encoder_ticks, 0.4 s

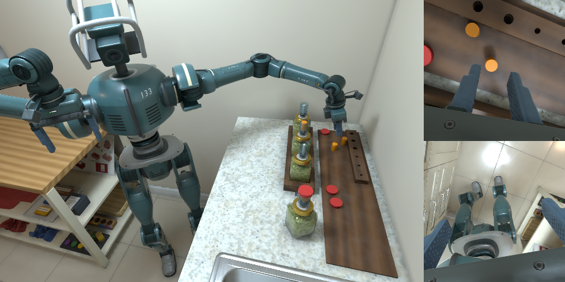R joints 144 41 -102 110 -44 99 -111, 321 -147 396, 0 0 -100, 0 -100 0, 110. L joints 81 100 -90 66 -92 71 32, 271 768 114, 10 22 -97, 90 -43 0, 34. Torso joints 486. Base. Camera 937 92 761, -77 16 -61, 29 95 -11
3681,2511,886,3302,1543,3172,782,110,2967,3189,1028,2800,999,2852,2408,34,486,0,0,2048

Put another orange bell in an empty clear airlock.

3681,2510,886,3302,1543,3172,782,110,2942,3173,984,2781,1031,2792,2406,34,486,0,0,2048
